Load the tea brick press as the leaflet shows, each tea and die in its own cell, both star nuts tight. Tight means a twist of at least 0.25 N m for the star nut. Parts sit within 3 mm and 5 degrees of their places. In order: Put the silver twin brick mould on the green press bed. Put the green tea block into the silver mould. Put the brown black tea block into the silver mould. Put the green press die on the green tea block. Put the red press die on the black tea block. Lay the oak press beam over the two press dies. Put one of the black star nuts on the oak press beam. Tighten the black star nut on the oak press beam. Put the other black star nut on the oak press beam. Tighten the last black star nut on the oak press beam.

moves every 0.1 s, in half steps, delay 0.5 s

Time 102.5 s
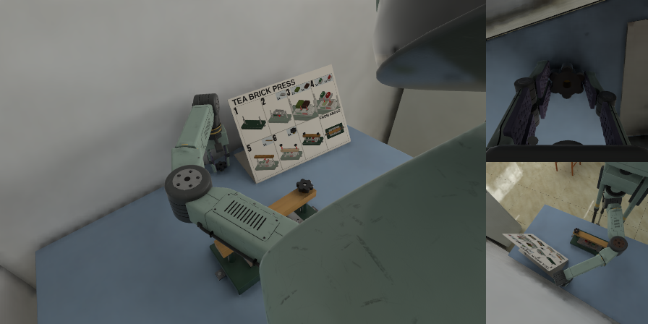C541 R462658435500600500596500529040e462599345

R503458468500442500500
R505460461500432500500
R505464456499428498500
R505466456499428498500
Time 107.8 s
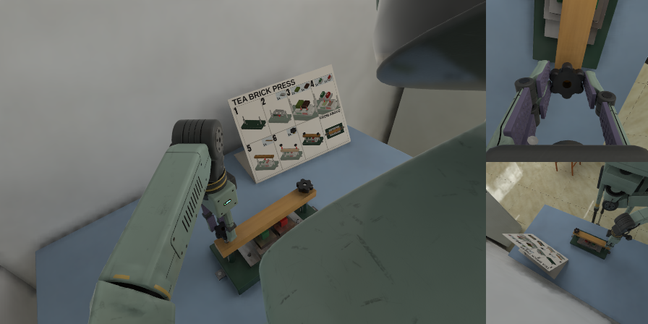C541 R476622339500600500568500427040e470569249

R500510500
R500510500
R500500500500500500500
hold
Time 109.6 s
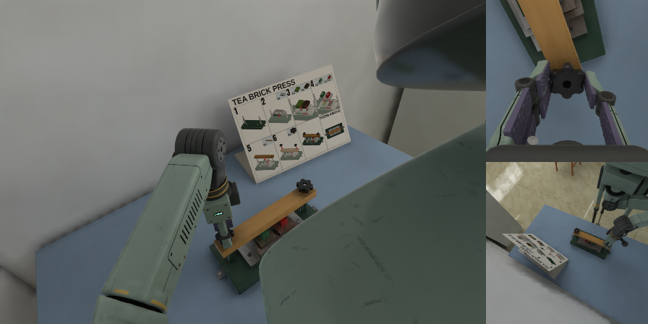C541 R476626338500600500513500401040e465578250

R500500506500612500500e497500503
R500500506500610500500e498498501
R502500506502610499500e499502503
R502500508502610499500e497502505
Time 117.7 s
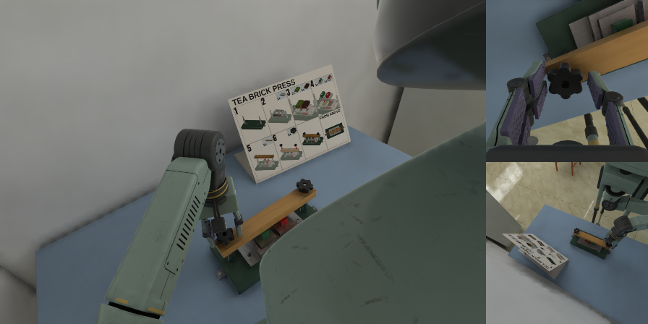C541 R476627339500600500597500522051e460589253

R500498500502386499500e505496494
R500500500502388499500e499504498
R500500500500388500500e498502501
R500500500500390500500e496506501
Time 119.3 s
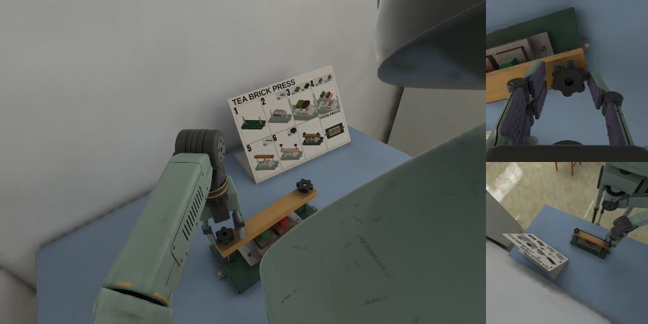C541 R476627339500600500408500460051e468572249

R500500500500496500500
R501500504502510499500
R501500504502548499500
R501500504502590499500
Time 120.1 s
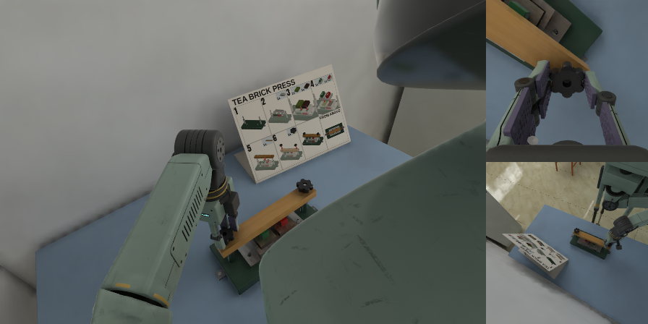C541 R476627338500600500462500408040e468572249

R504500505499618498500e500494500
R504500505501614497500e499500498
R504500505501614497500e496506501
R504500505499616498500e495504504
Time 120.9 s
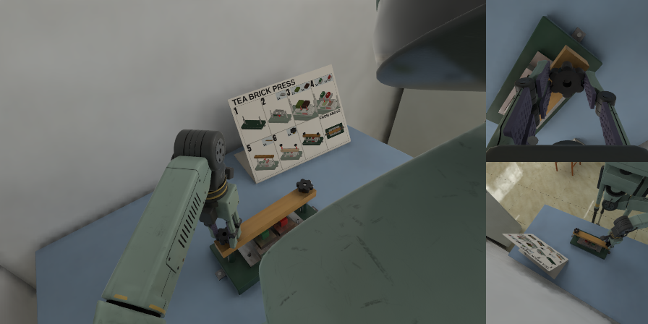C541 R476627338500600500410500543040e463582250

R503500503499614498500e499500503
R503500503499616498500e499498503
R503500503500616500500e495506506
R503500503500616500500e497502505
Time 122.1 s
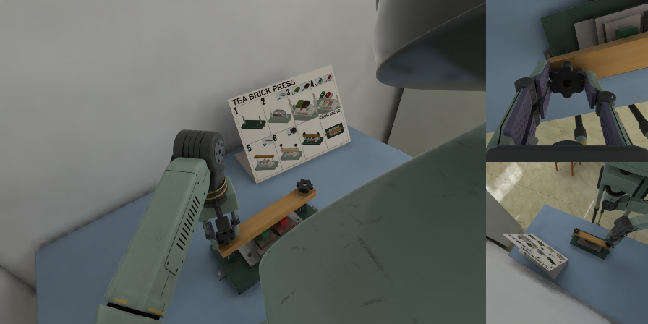C541 R476627338500600500597500524040e461587252

hold
hold
R500500500500454500500e513470488
R500500500500408500500
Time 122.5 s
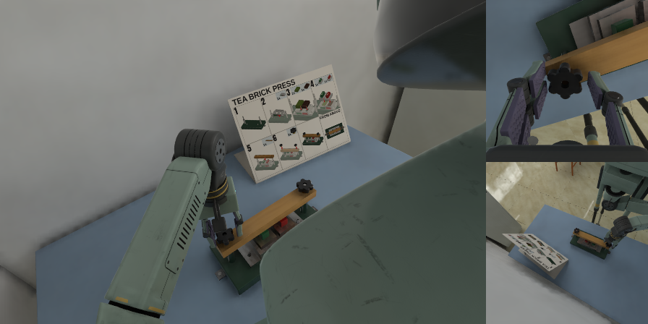C541 R476627339500600500598500519051e460589253

R502500499500390500500
R500500500500390500500e531438486
R499500498500388500500
R500498500502386499500e519472492
R500498500502390499500e497508499
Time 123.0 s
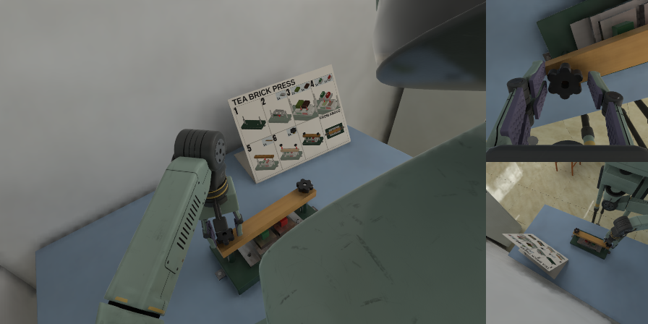C541 R476627339500600500595500532051e461586252

R498500501500390500500e499502498
R500500500500388500500e504494499
R500500500500386500500e498504501
R500500500500390500500e494510500
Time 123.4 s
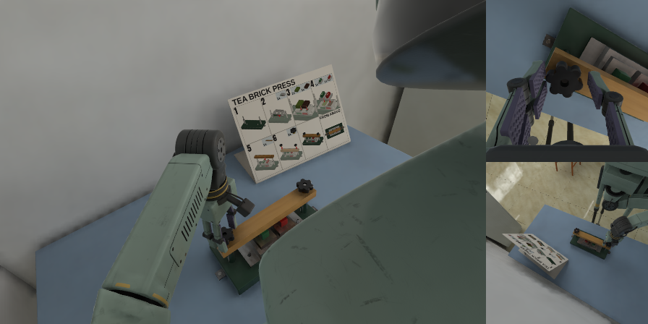C541 R476627339500600499540501592051e468573249

R500502500500388500500e502496499
R500500500500390500500e502496499
R500500500500388500500e497504499
R500500500500390500500e504494499
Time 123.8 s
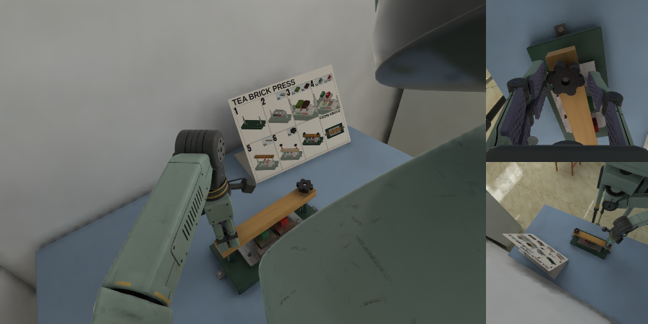C541 R476627339500600500459500591051e468572249

R500500500500390500500e504494499
R500500500500388500500e497504499
R500500500500390500500e497506499
R500500500500388500500e500502500
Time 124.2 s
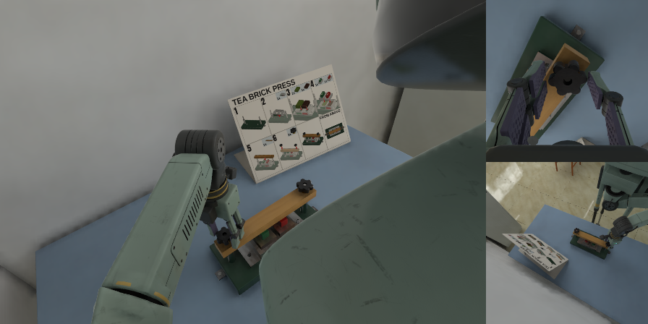C541 R476627339500600500405500530051e468573249

R500500500500394500480e504494499
R500500500500432500500e502496499
hold
hold
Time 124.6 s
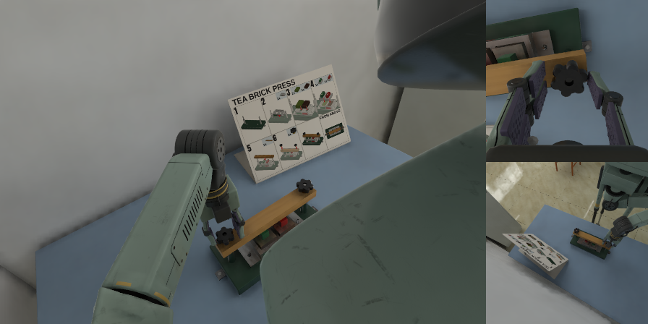C541 R476627339500600500413500450051e468573249

R501500504500510500500
R501500504500548500500
R503500503502590499500
R503500503502608499500
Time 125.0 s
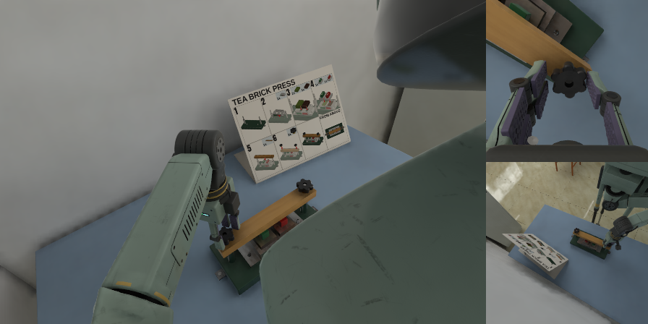C541 R476627339500600500466500406045e469572249

R503500503502614499500e482536510
R503500503502616499500e491520505
R503500503500616500500e495508504
R504500505499618498500e497502503
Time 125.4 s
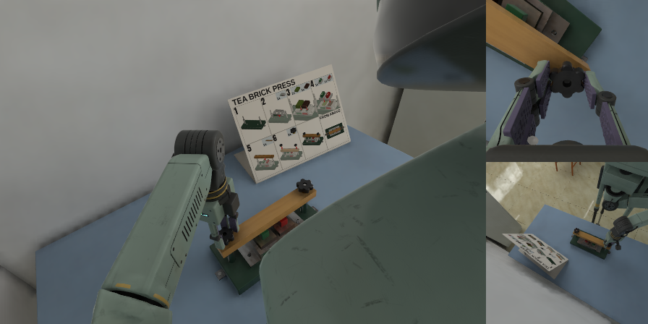C541 R476627338500600499454499411040e467574249

R504500505499618498500e498498501
R503500503501616497500e501498497
R503500503501614497500e500500500
R504500505499614498500e492510509
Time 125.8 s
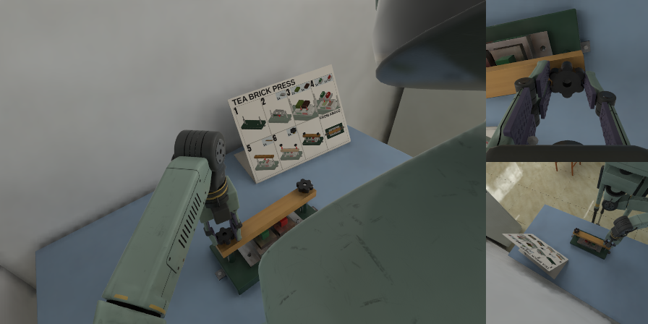C541 R476627338500600500404500471040e463582250

R504500505499614498500e495504506
R504500505499614498500e502492499
R503500503499614498500e498500501
R503500503499614498500e497500505
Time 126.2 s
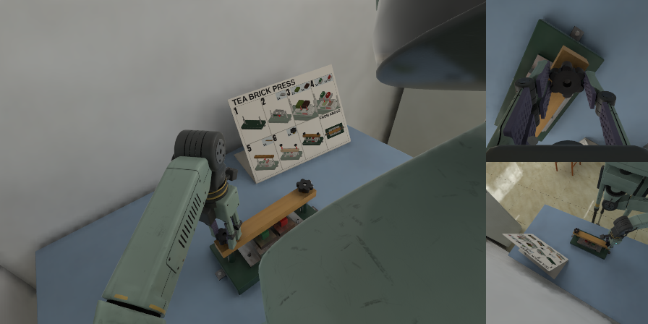C541 R476627338500600500415500553040e463582250

R503500503500614500500e503492501
R503500503500616500500e499500503
R503500503500618500500e499500503
R503500503500614500500e492514507
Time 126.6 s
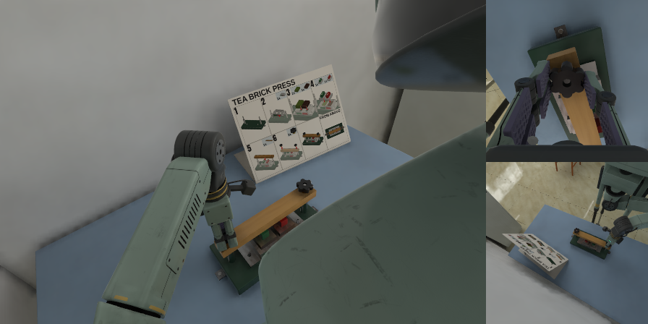C541 R476627338500600500483500598040e463583250

R503500503500606500500
R503500503500568500500
R503500503500526500511
hold
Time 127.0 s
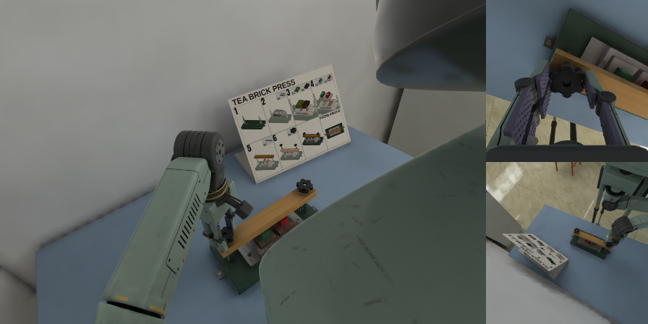C541 R476627338500600500561500579040e463583250

hold
hold
hold
hold
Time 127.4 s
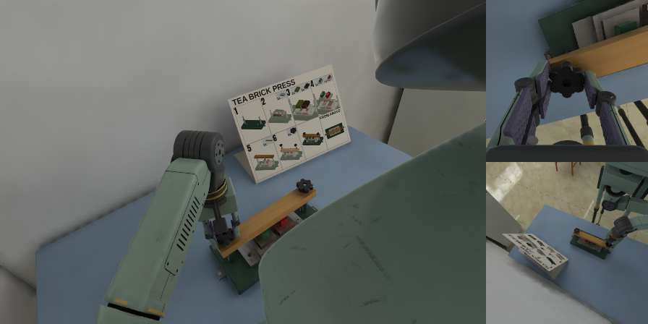C541 R476627338500600500598500522040e461588252

R500500500500454500500e512472492
R500500500500408500500
R500500500500388500500e530436482
R500500500500388500500
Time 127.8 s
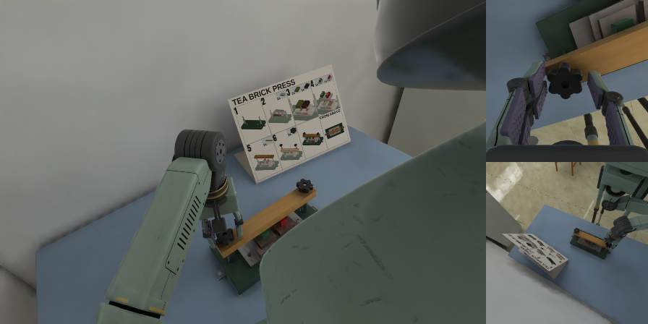C541 R476627339500600500598500519051e461589252

R500500500500386500500
R500498500502388499500e517474493
R500498500502388499500e501502496
R500500500500388500500e494512500
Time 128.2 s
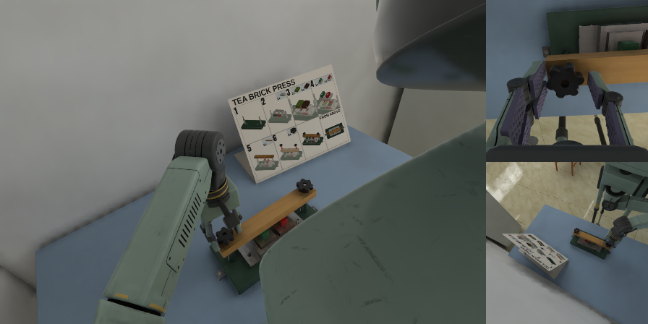C541 R476627339500600500581500558051e463583251

R500500500500388500500e502498499
R500500500500386500500e502498499
R500500500500388500500e497504499
R500500500500390500500e502496499
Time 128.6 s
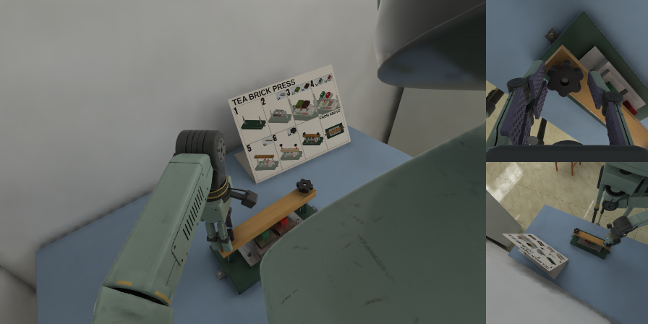C541 R476627339500600500510500599051e468572249

R500500500500388500500e502496499
R500500500500388500500e497504499
R500500500500388500500e497504499
R500500500500388500500e500500500
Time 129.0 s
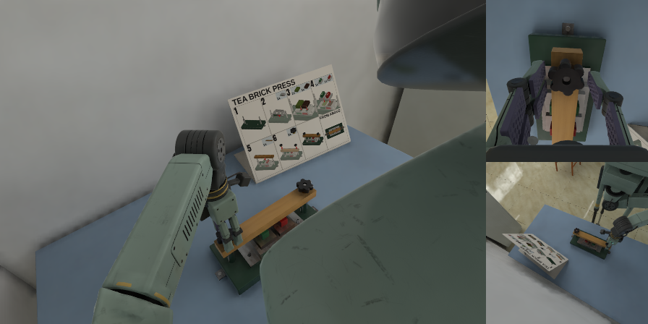C541 R476627339500600500433500574051e468573249

R500500500500390500500e502498499
R500500500500386500500e502498499
R500500500500388500500e500500500
R500500500500394500480e494512500
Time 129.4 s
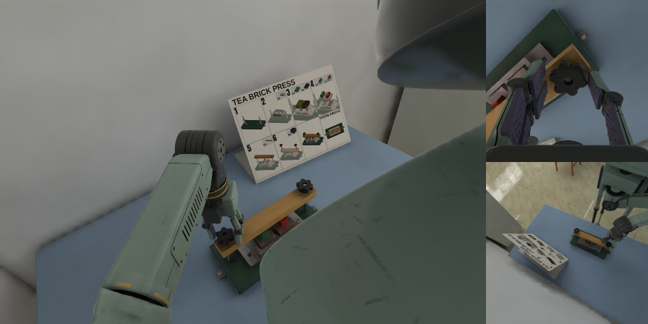C541 R476627339500600500400500500051e468573249

R500500500500436500500e492514502
R500500500500476500500
hold
R501500504500510500500
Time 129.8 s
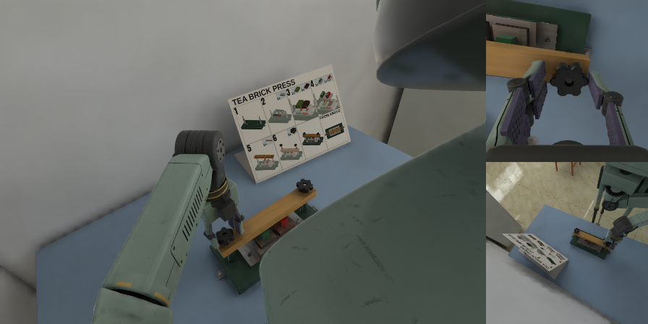C541 R476627339500600500433500425051e468573249

R501500504500548500500
R501500504502588499500
R501500504502608499500
R503500503502616499500e485532511
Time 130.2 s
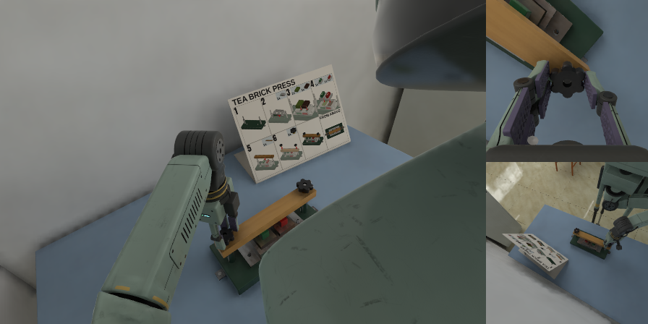C541 R476627338500600500468500405040e468574249

R503500503502616499500e501498502
R503500503500614500500e500498500
R504500505500614500500e498500501
R504500505500616500500e502492499
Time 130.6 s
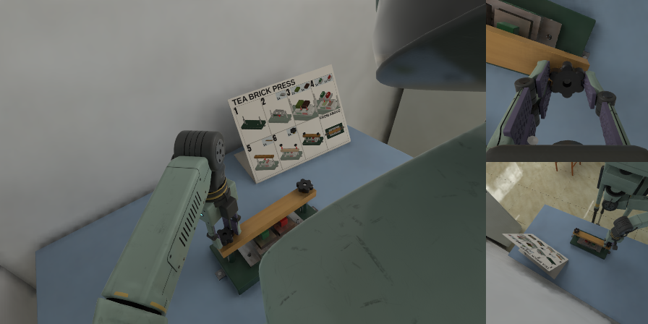C541 R476627338500600499432500427040e465579250

R504500505501616497500e499500498
R504500505501614497500e497506503
R504500505499618498500e496502501
R504500505499614498500e498498501
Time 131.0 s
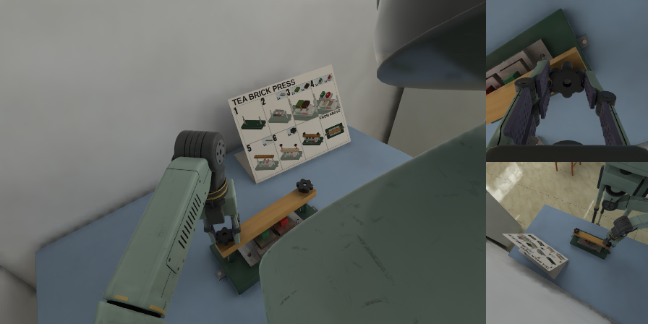C541 R476627338500600499400500502040e463583250

R504500505499614498500e499498503
R504500505499616498500e499498503
R503500503499616498500e495506506
R503500503500616500500e497502505
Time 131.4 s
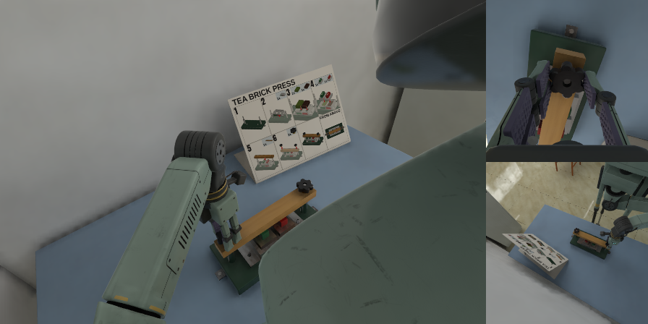C541 R476627338499600500436500576040e463583250

R503500503500616500500e502492499
R503500503500614500500e498500507
R503500503500616500500
R503500503500606500500e479544519
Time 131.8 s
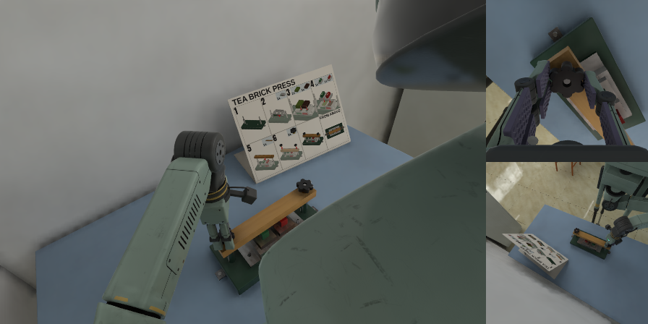C541 R476627338500600500513500599040e463583250

R503500503500572500500
R503500503500526500511
hold
hold
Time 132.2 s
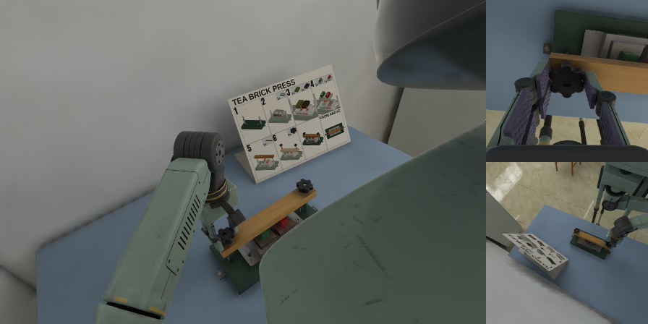C541 R476628338500600500582500557040e463584250

hold
hold
hold
R500500500500454500500
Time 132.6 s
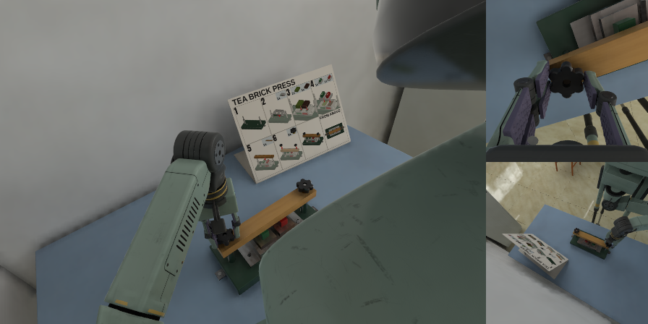C541 R476628339500600500598500519043e460590253

R500500500500408500500
R500500500500390500500e528438483
R500500500500390500500
R500500500500388500500
R500500500502388499500e519468492
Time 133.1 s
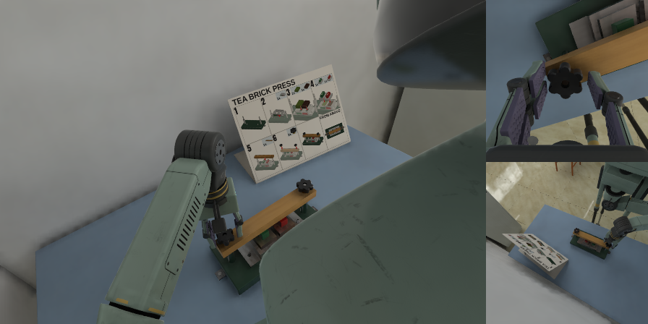C541 R476628339500600500598500519051e460590253

R500498500502390499500e511484495
R500500500500388500500e505492496
R499500498500386500500e498506501
R500500500500388500500e501500497
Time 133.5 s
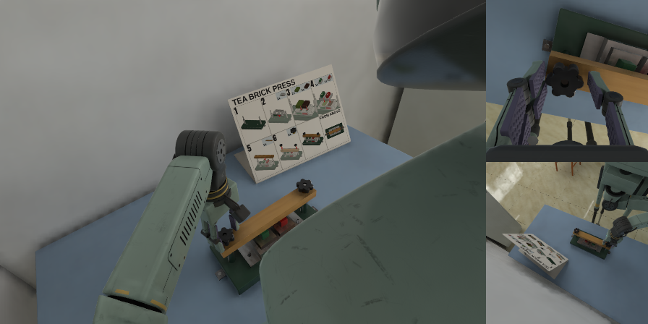C541 R476628339500600499559501581051e465578250

R500500500500388500500e504494499
R500500500500388500500e498504501
R500500500500388500500e494510500
R500500500500390500500e500498500
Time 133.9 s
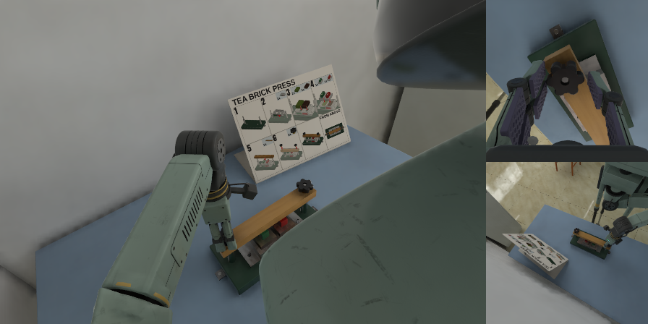C541 R476628339500600500479500598051e468572249

R500500500500388500500e502496499
R500500500500390500500e499502498
R500500500500386500500e504494499
R500500500500386500500e502498499
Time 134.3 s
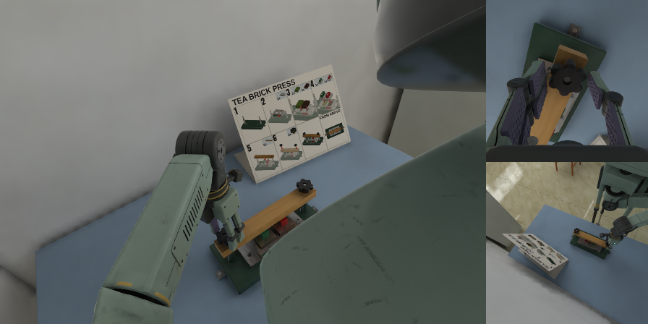C541 R476628339500600500413500549051e468573249

R500500500500388500500e497506499
R500500500500394500480e500500500
R500500500500434500500
R500500500500478500500
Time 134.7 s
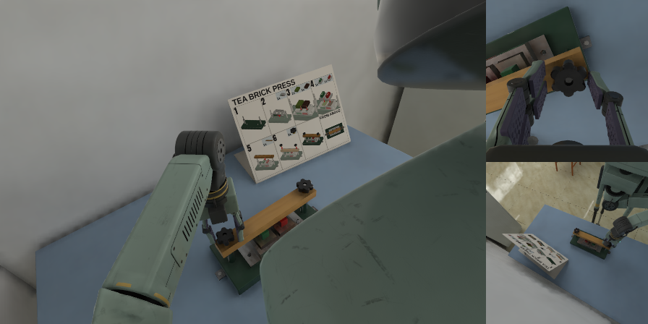C541 R476628339500600500405500470051e468573249

R500500500
R503500503502508499500
R503500503500544500500
R503500503500582500500
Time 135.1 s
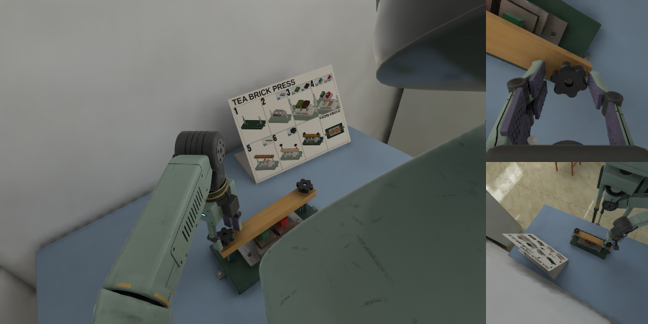C541 R476628339500600500458500409051e468573249

R503500503502600499500
R503500503502602499500
R503500503502602499500e488526508
R503500503502602499500e501498504
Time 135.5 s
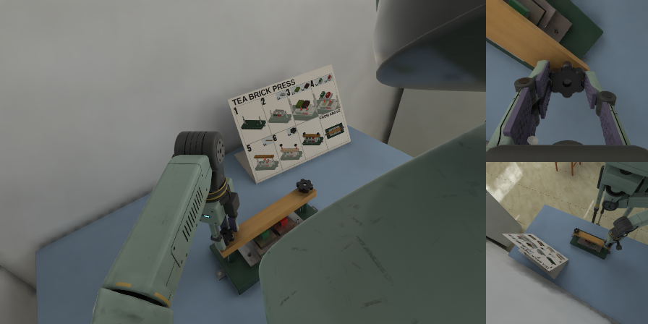C541 R476628338500600500466500406040e469572248

R503500503500604500500e498502501
R503500503499604498500e495506504
R504500505499606498500e494506502
R504500505499606498500e498498501
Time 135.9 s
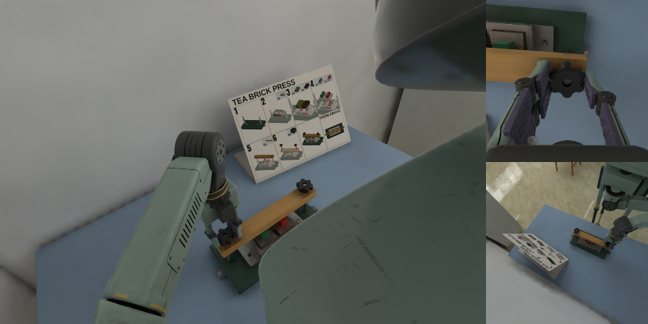C541 R476628338500600500415499447040e464582250

R504500505499604498500e497502503
R503500503499604498500e499500503
R503500503499604498500e501496502
R503500503499602498500e497502505
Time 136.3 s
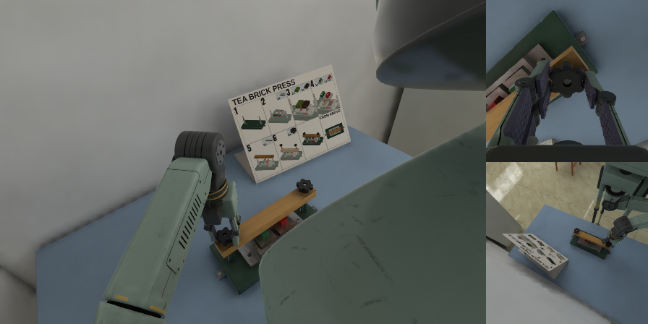C541 R476628338500600500402500517040e463583250

R504500505499604498500e500494500
R504500505499604498500e495504504
R503500503499592498500e495504506
R503500503499576498500e499498504
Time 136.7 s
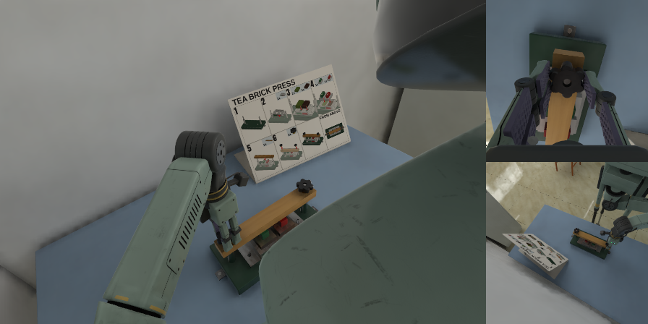C541 R476628338499600500441500581040e463583250

R503500503500560500500
R503500503500548500500e499498504
R503500503500536500500e508478500
R503500503500528500500
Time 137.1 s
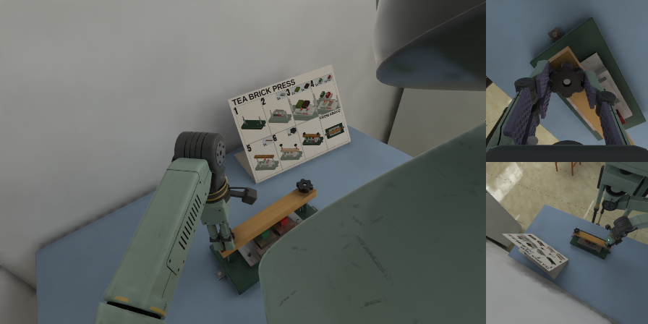C541 R476628338500600500512500599040e463583250

R503500503500518500500
hold
hold
R500500500500500500500
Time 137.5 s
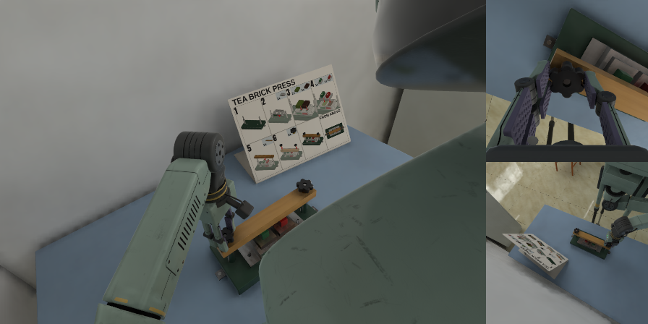C541 R476628338500600500554500584040e463584250

hold
hold
hold
R501500502500500500514
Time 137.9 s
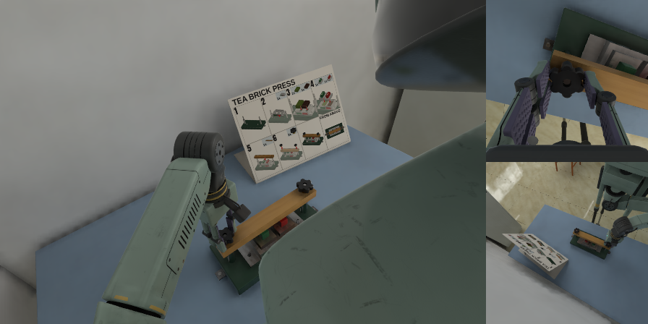C541 R476628338500600500562500578040e464582250

hold
hold
hold
hold
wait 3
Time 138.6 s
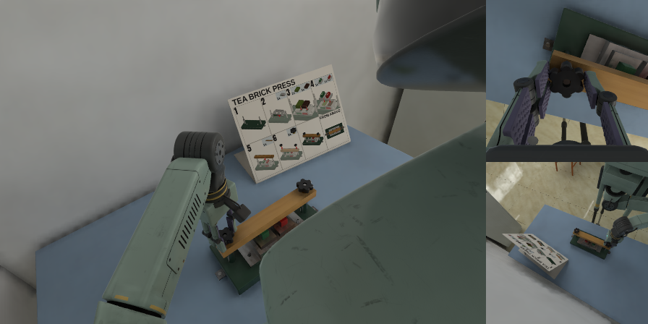C541 R476628339500600500562500578044e464582250

R502484499500504500500
R503464501
R503440503
R501422502
R500418500
R500424500e511462509
